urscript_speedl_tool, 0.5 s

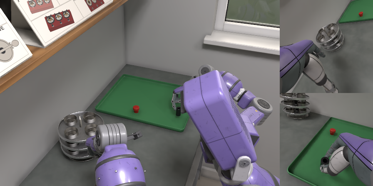R 185 890 1164, -13 91 -40, -95 0 30, 8, tips 15 30 124, 15 62 125, 7 44 67, -10 40 59. L -121 725 671, 0 100 0, 54 0 -84, 65, tips 15 8 124, 15 -100 126, 6 -44 74, -10 -40 66. Base. Camera 952, 0 57 82, 100 0 0

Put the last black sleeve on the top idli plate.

speedl(in_tool([0.151, 0.116, -0.067, 0.00, 0.00, 0.00]), a=5) # right
rq_move(255) # right
set_thumb([0.000, 0.000, 0.000]) # right
set_index([0.000, 0.000, 0.000]) # right
set_middle([0.000, 0.000, -0.005]) # right
set_ring([0.000, 0.002, -0.003]) # right
speedl(in_tool([0.000, 0.000, 0.000, 0.00, 0.00, 0.00]), a=5) # left
rq_move(82) # left
set_thumb([0.000, 0.000, 0.000]) # left
set_index([0.000, 0.000, 0.000]) # left
set_middle([0.000, 0.000, 0.000]) # left
set_ring([0.000, 0.000, 0.000]) # left
set_base([0.000, 0.000, 0.000])
